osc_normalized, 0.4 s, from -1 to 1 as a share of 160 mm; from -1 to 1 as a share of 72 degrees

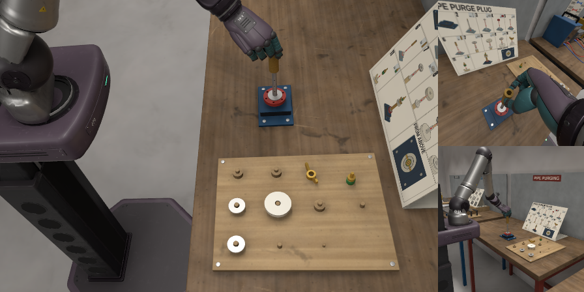R 526 182 1044, 31 24 -92, 61 -79 0, 9, tips 15 30 124, 16 64 125, 7 45 63, -10 42 56, -22 42 51. Base. Camera 519 -558 1689, -13 59 -80, 99 5 -13

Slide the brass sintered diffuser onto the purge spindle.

[0.001, -0.001, -0.267, 0.000, 0.000, 0.000, 1.00, 0.000, 0.000, 0.000, 0.000, 0.000, 0.000, 0.000, 0.000, 0.000, 0.000, 0.000, 0.000, 0.000, 0.000, 0.000, 0.000, 0.000, 0.000]
